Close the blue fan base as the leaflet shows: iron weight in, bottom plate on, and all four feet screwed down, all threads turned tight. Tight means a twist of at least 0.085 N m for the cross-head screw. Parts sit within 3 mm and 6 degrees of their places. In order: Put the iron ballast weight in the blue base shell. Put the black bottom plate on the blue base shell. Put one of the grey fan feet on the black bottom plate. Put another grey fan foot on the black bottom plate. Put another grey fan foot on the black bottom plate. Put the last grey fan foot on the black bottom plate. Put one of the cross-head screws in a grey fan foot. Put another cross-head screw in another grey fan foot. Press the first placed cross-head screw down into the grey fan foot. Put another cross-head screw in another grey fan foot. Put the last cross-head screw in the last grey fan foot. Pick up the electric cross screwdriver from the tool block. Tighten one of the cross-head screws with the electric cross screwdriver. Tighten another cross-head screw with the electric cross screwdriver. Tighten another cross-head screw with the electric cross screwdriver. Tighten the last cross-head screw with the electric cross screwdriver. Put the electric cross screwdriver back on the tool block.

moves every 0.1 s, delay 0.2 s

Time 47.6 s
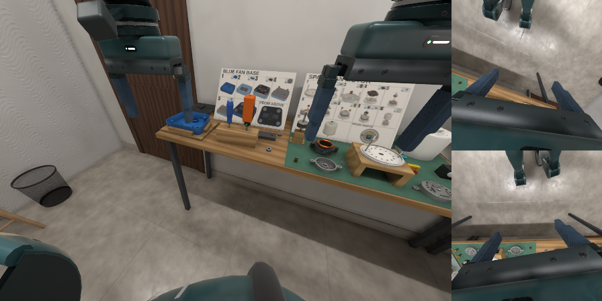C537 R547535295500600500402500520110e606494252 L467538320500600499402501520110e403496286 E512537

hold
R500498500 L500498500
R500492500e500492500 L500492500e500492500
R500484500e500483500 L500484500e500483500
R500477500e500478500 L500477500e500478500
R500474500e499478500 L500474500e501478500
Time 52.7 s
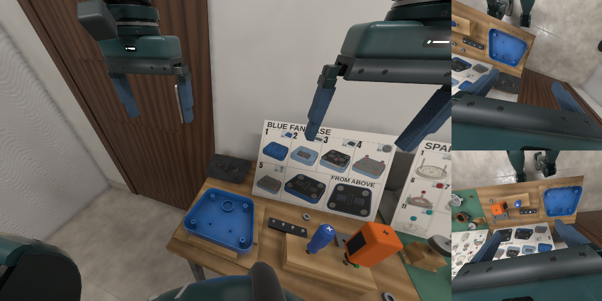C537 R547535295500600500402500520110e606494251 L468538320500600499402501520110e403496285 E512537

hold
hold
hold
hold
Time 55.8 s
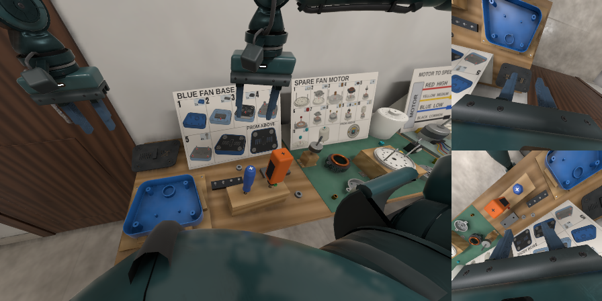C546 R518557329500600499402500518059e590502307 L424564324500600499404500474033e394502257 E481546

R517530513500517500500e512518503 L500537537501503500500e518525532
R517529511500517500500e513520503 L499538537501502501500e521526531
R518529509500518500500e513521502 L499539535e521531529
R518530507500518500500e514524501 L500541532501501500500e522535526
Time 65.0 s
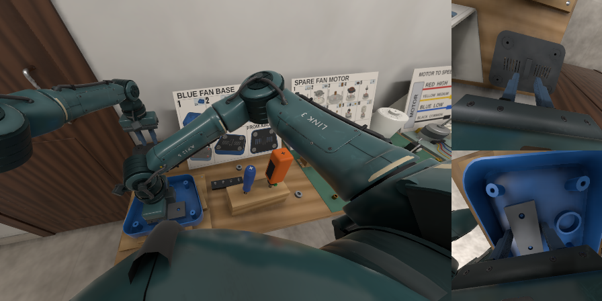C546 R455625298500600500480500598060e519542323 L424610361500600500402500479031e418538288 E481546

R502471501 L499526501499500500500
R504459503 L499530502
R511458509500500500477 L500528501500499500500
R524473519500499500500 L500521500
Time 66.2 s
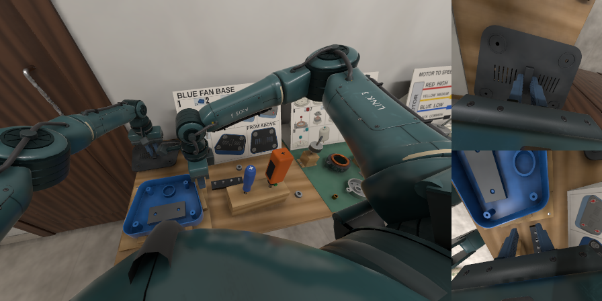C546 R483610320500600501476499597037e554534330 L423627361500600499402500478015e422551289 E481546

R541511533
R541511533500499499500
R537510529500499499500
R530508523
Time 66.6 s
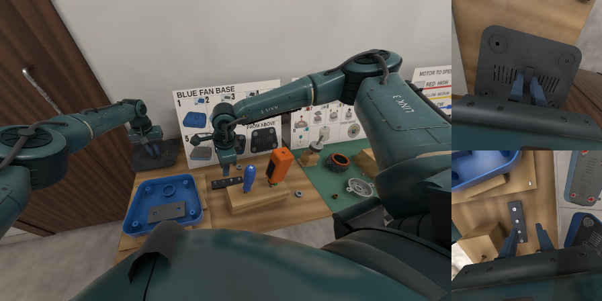C546 R501614334499600500474500597037e572535328 L423626361500600499402500478015e422550289 E481546

R520506516500499500500
R509502507
R502500502
hold
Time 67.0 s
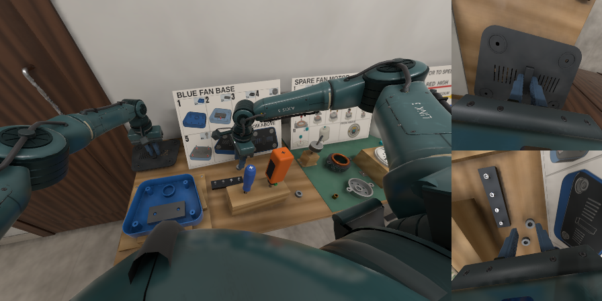C546 R514618344500600500472500596037e582538325 L423626361500600499402500478015e422550289 E481546

hold
hold
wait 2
R499512501e493503503 L500489497
R498524502e491506504 L500478491
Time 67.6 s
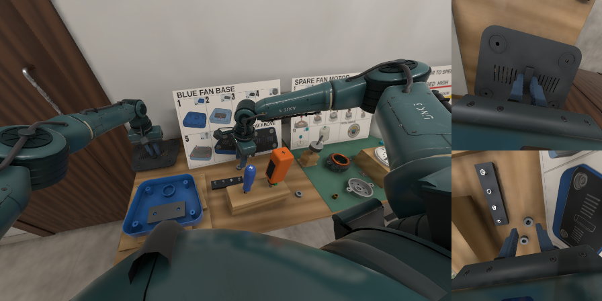C546 R515618345500600500472500596037e583538325 L423626361500600499402500478015e422550289 E481546

R499525502e491511504 L500468482
R500518501501500499500 L503466472500501500500
R499509500 L507472463500506500500
R500504500500500500475 L511485456499510500500
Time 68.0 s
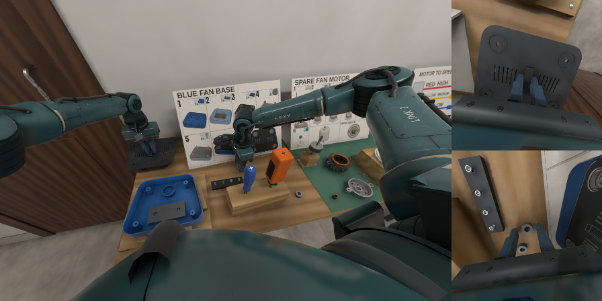C546 R514627345500600500472500596037e580541326 L424617355500600500402500478015e414541286 E481546

L513493453499512499500
L516496452500512499500
L520497454500513500500
L523498458499514500500
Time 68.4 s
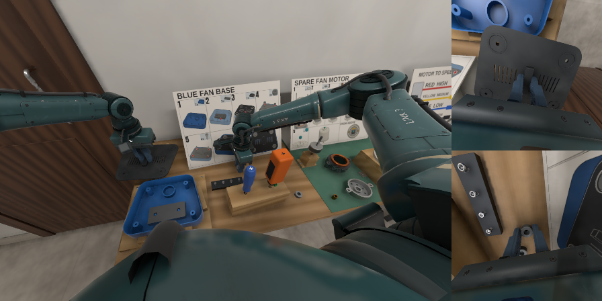C546 R514629346500600500472500596023e579543326 L429611336500600500400500493015e399527276 E481546

L527500460499516500500e497488492
L530500463499517500500
L533500465499517500500
L533500468500516500500
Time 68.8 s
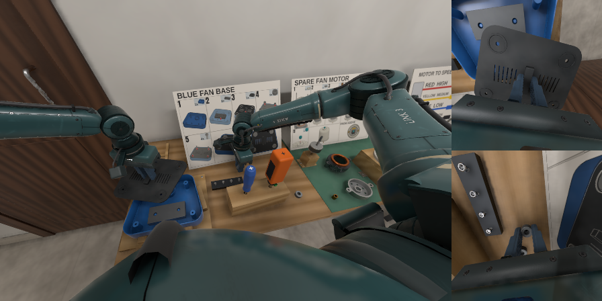C546 R514629346500600500472500596021e579542326 L439610318500600500401500515015e394521269 E481546

L527500474500513500500
L518500482499512500500e507496504
L509500491499520500500e503498502
L503500498500531500500e499502500
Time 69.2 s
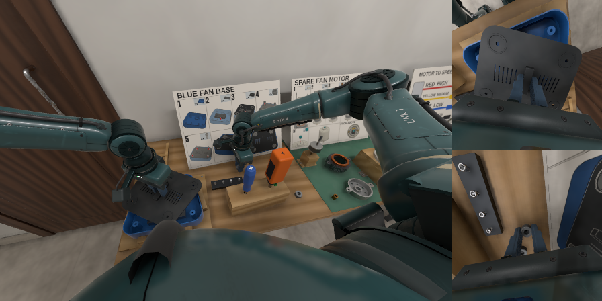C546 R514629346500600500472500596021e579542326 L452610305499600500407499537015e396519270 E481546

L500500500500540500500
L500500500499548500500
L500499500499551500500e497505500
L500499500500552500500
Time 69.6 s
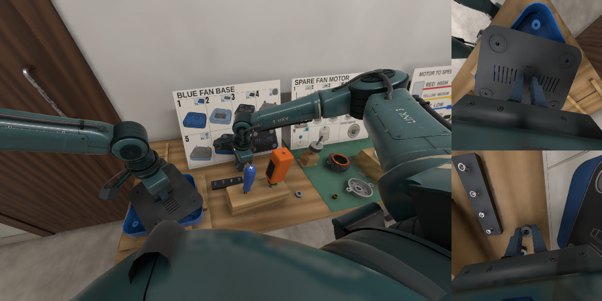C546 R514629346500600500472500596021e579542326 L453610304500600500438500578015e397519271 E481546

L500500500500554500500e498504500
L500501500500554500500
L500499501500553500500
L500499500500553501500e499503500
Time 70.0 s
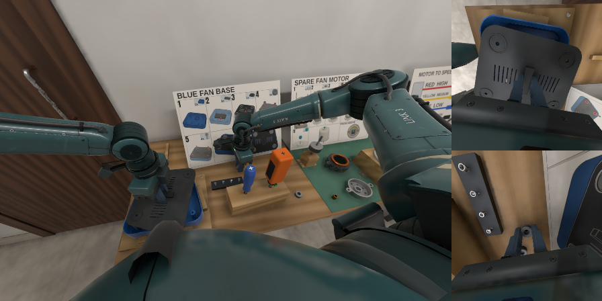C546 R514629346500600500472500596021e579543326 L453610304500600500513500599015e395522271 E481546

L500500500500553501500
L500500500500550500500e498503499
L500500500500544500500
L500500500500534500500
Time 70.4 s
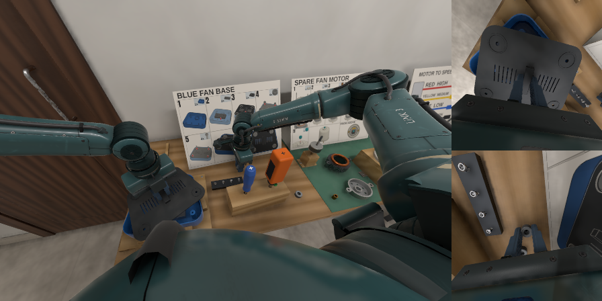C546 R514629346500600500472500596021e579542326 L453610304500600500580500560015e394524271 E481546

L500505500500519500500
L500510500500507500500
L500508500
L500502500
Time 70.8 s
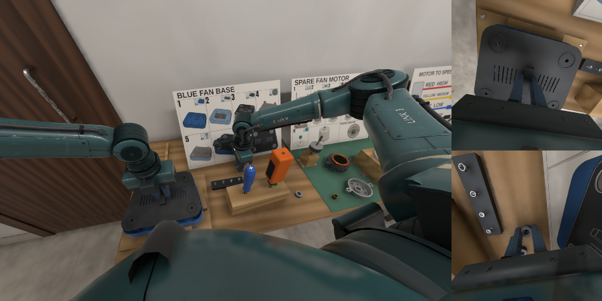C546 R514629346500600500472500596021e579542326 L453611304500600500598500522015e393526271 E481546

hold
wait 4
L499504500
L498509500499500500500
L499511500e500505502
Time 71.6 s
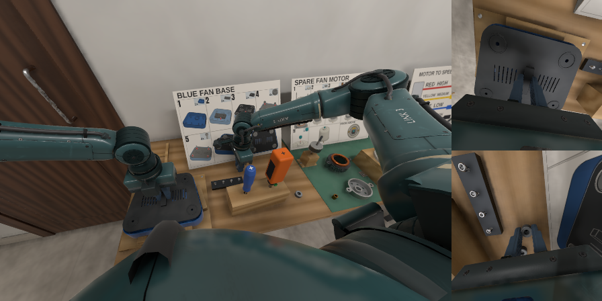C546 R514629346500600500472500596021e579542326 L453613304500600500598500521015e394527271 E481546

L500509500e501502502
L500505500e501500501
hold
L500501500500500500500
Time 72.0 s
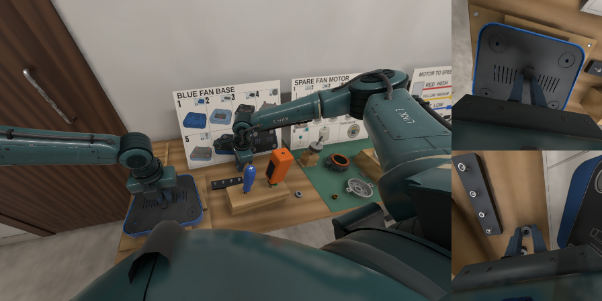C546 R514629346500600500472500596021e579542326 L453617304500600500598500521015e394529272 E481546

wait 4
L500501500500500500512
hold
hold
hold
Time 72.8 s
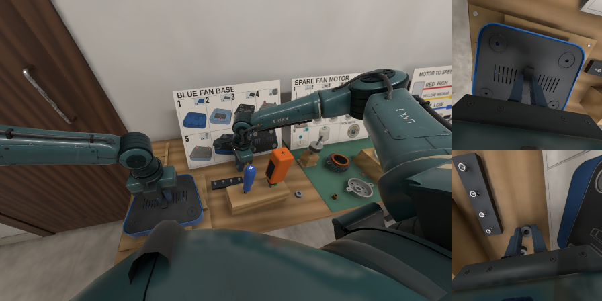C546 R514629346500600500472500596021e579542326 L453617304500600500598500521018e394529272 E481546

R500493500 L499495499
R500482500 L497484499
R492474501 L488474497
R479470503 L475469494
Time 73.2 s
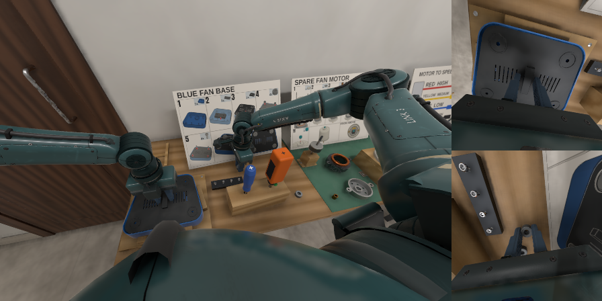C546 R514628345500600500472500596021e579542326 L453616304500600499598500521027e394528272 E481546

R465475506 L463473491e474486465
R457485507 L456483489e472494461
R452492507 L452491487e473499458
R450494506 L451495487
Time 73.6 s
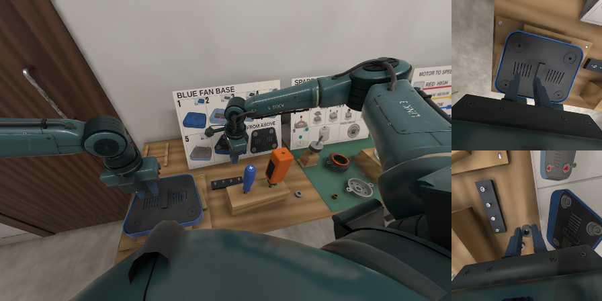C546 R506616347500600500472500596021e574537328 L443604301500600500598500521027e386523261 E481546

R451494503 L451496486
R451494498501500501500e456498500 L451496486
R452495491 L451496486
R454494485 L451495486e489508460
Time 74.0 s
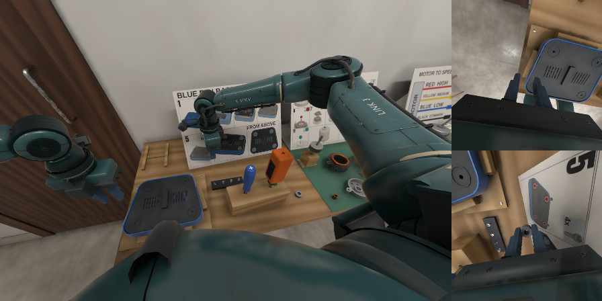C546 R484613349501600500472501596021e554538331 L422601296501600500598499521027e374524242 E481546

R456494479 L451495487e491512462
R458494474 L451496487e493518465
R462495470 L452497486499499501500
R464495466 L452496486
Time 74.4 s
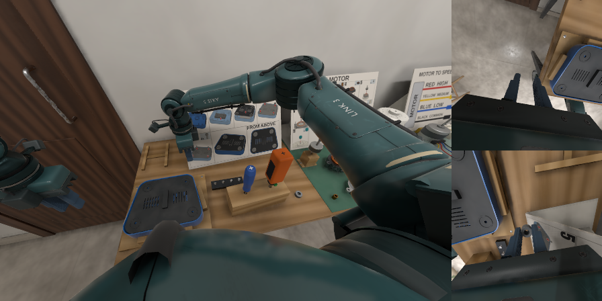C546 R464610343500600500472500596021e535537329 L400599290501600500598499521027e369530223 E481546

R466495464 L458496489
R466494464 L468497491
R469496467500500501500 L481498495
R473498471 L492499498
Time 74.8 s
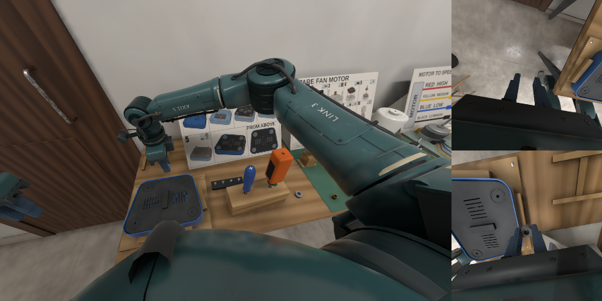C546 R448608328500600500472500596021e521537324 L380598284501600499598499522027e368536211 E481546

R480502479
R490509490
R497511497
hold
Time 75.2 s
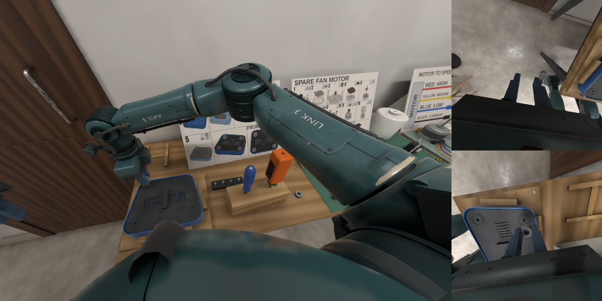C546 R436608316500600500472500596021e510538318 L375598282500600500598500522027e368537209 E481546

R500501500
hold
hold
hold
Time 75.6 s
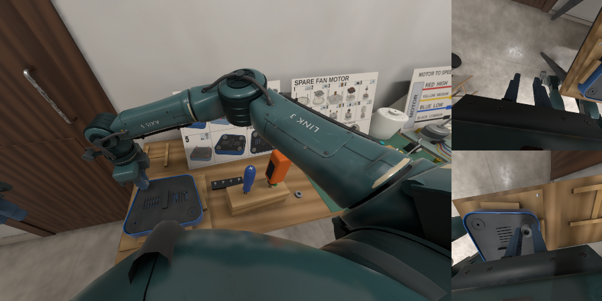C546 R435611315500600500472500596021e509539317 L375598282500600499598500522027e368537209 E481546

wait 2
R500507500
R500514499500499500500
R500514499
R500509500
R500504500
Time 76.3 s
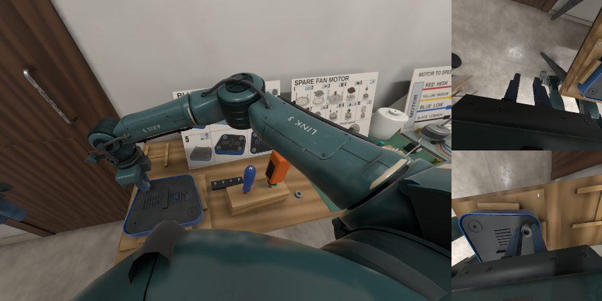C546 R436614315500600500472500596021e508541317 L375598282500600499598500522027e368537209 E481546

hold
hold
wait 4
R500500500500500500511
hold
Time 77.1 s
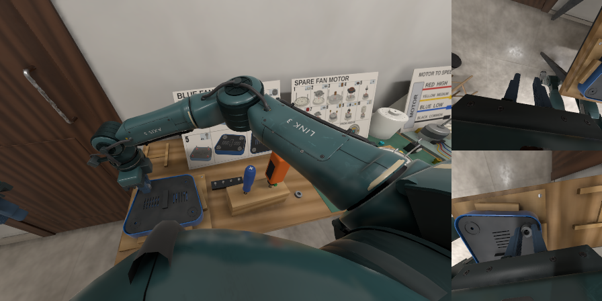C546 R436616315500600500472500596021e508542317 L375598282500600499598500522027e368537209 E481546

hold
hold
R500493500
R500481500
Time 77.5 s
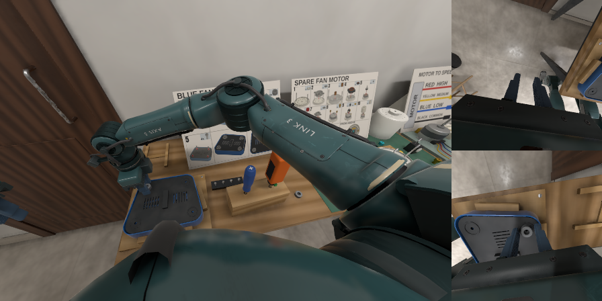C546 R436616315500600500472500596032e508542317 L375598282500600499598500522027e368537209 E481546

R508473503500500500506
R522471507
R535479511
R545492513
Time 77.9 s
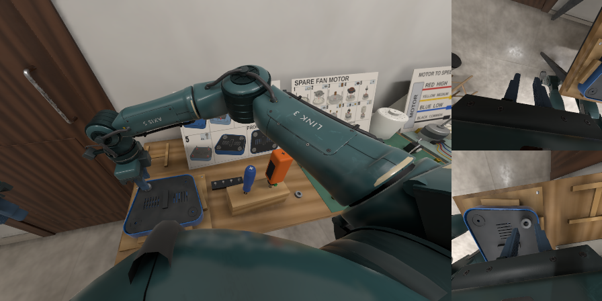C546 R438607316500600501471499596032e510538318 L375598282500600499598500522027e368537209 E481546

R549502514499501499500
R550505515
R551506515
R550505514e546494507
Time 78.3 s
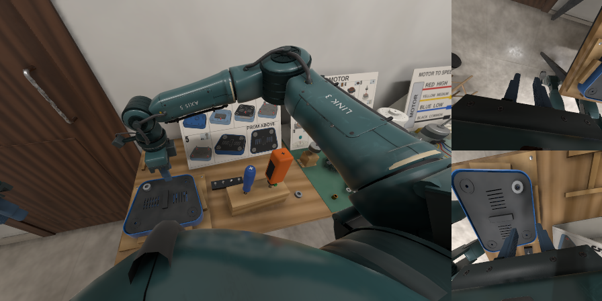C546 R458604321500600500472500596038e528533326 L375598282500600499598500522027e368537209 E481546

R550505515
R551505515
R550505515
R550505515
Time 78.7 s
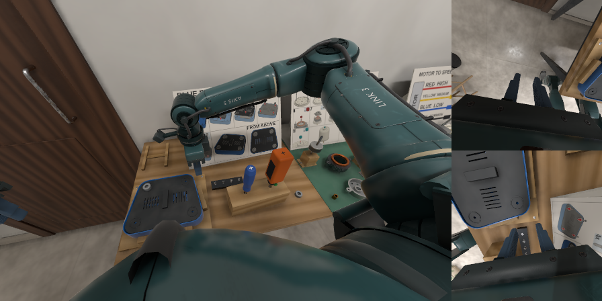C546 R480606328500600500472500596038e549531330 L375597282500600499598500522027e368537209 E481546

R550505515
R550505514
R551504515
R550504515e542500483
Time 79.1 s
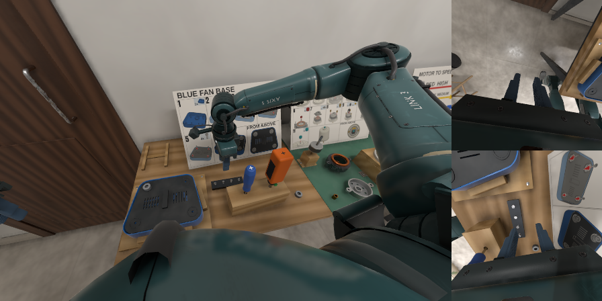C546 R502608335500600500472500596038e571532328 L375597282500600499598500522027e368537209 E481546

R546507514
R540511512
R530516508
R514520504
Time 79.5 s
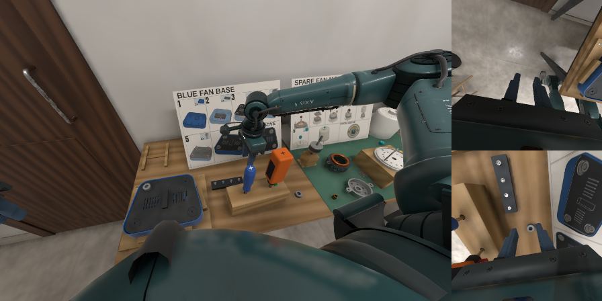C546 R523611341499600500472500596038e590533321 L375597282500600499598500522027e368537209 E481546

R503517501
R500509500
R500502500
hold
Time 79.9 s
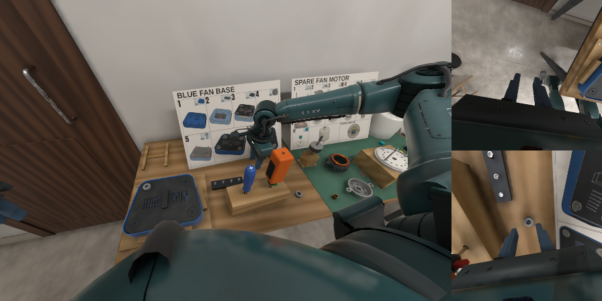C546 R528618342500600500472500596038e595537318 L375597282500600499598500522027e368537208 E481546

hold
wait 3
R499507501
R499515502
R500519502
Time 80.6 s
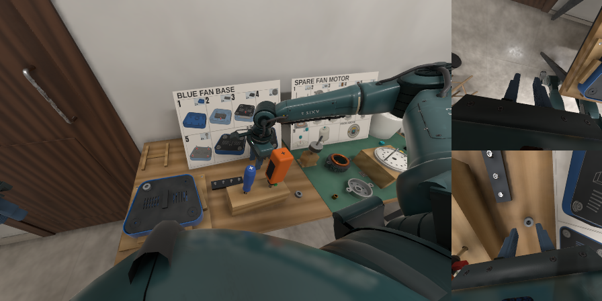C546 R528618342500600500472500596038e594537318 L375597282500600499598500522027e368537209 E481546

R500519502
R499516502
R500511501
R500505500
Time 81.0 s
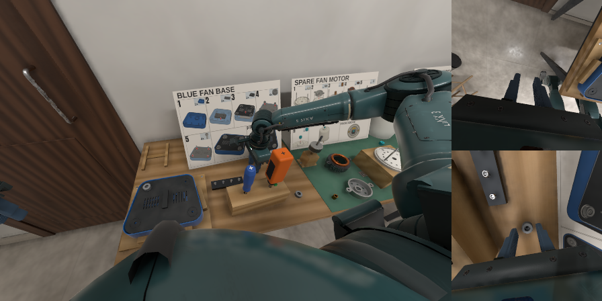C546 R528627343500600500473500596038e592540320 L375597282500600499598500522027e368537209 E481546

hold
hold
R500500500500500500475
hold
hold
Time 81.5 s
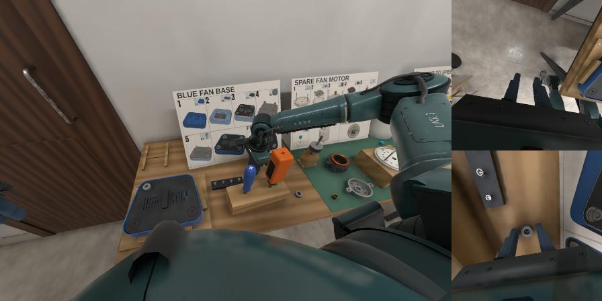C546 R528629343500600500472500596038e592542320 L375597282500600499598500522027e368537209 E481546

hold
hold
hold
hold
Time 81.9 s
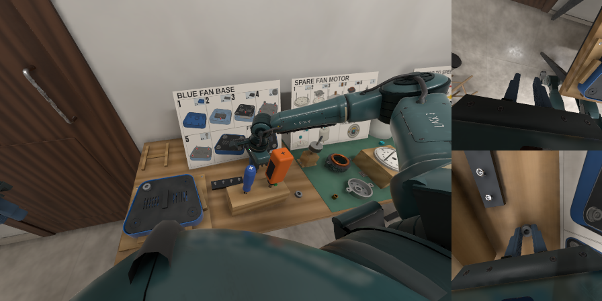C546 R528629344500600500472500596021e592542320 L375597282500600499598500522027e368537209 E481546

hold
R496489498
R490479494
R476477486e488487506
R464480478e475488512
R458482474e468490514
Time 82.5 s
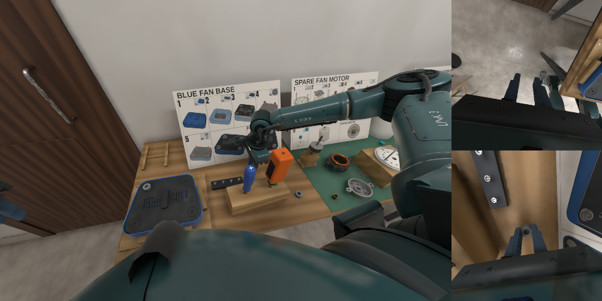C546 R526624342500600500473500596021e591540320 L375597282500600499598500522027e368537209 E481546

R458482474e466492513
R458482474e466490511 L500500500
R458482474
R458482474
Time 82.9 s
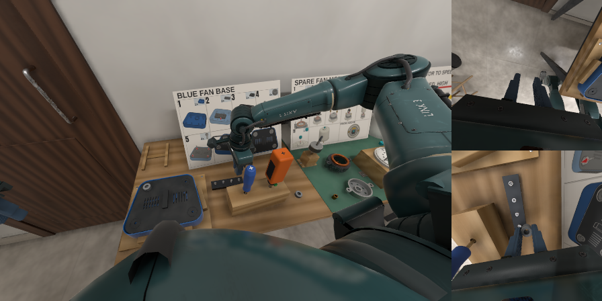C546 R509616332501600500472500596021e579535326 L375597282500600499598500522027e368537209 E481546

R457483474
R457484474
R457485474
R457486474e456491498
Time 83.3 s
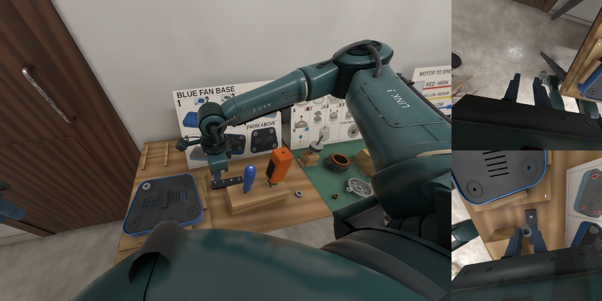C546 R490607320501600500472500596021e561531329 L375597282500600499598500522027e368537209 E481546

R457488473500500501490e455493495
R456490473e452495491
R455493473
R455495473
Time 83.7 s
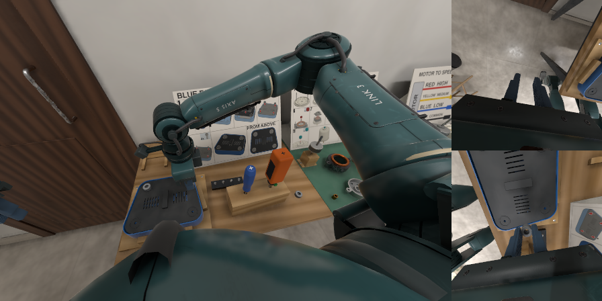C546 R472602309500600500472500596021e541528328 L375597282500600499598500522027e368537209 E481546

R456498472
R457500473
R459502475
R468506481
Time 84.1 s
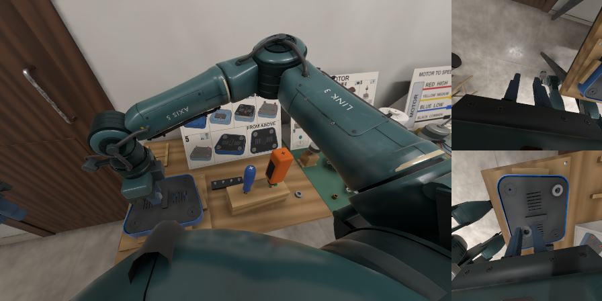C546 R452599297500600500472500596020e520529322 L375597282500600499598500522027e368537209 E481546

R479510487
R489514494
R495517498
R499518499
